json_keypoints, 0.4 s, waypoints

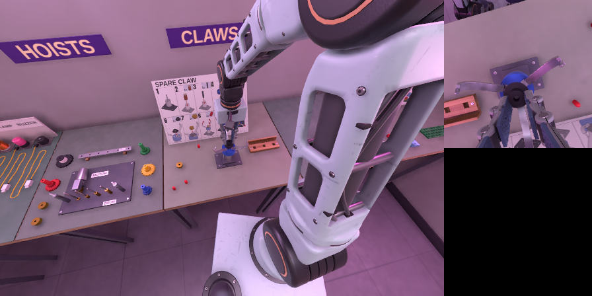R 389 160 1002, -2 -1 -100, -32 95 0, 22. Camera -9 143 1520, 56 6 -83, 11 -99 0
{"arm": {"points": [390.8, 160.3, 1121.8, 395.3, 139.6, 1001.8, 382.0, 179.6, 1001.8]}}

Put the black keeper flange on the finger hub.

{"arm": {"points": [391.4, 161.0, 1118.8, 394.0, 143.9, 998.9, 383.6, 175.4, 998.8]}}
